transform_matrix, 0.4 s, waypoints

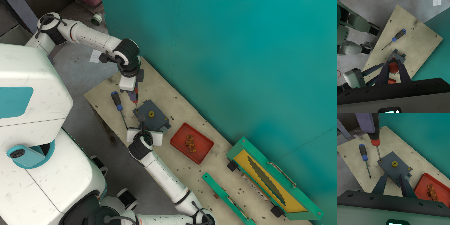R 403 -36 80, 49 38 -79, 61 -79 0, 42. L 423 64 203, 0 0 -100, 81 58 0, 28. Base. Camera 158 -332 1049, 33 26 -91, 69 -72 4
right matrix: 0.624 0.612 0.486 0.403 0.482 -0.790 0.378 -0.036 0.616 -0.002 -0.788 0.080; gripper: 0.042
left matrix: -0.584 0.812 0.002 0.423 0.812 0.584 0.001 0.064 -0.001 0.002 -1.000 0.203; gripper: 0.028
base: 0.000 0.000 0.000

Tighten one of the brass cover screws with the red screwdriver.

right matrix: 0.623 0.612 0.487 0.403 0.481 -0.791 0.379 -0.036 0.617 -0.002 -0.787 0.081
left matrix: -0.975 0.222 0.001 0.422 0.222 0.975 0.003 0.064 0.000 0.003 -1.000 0.205; gripper: 0.000
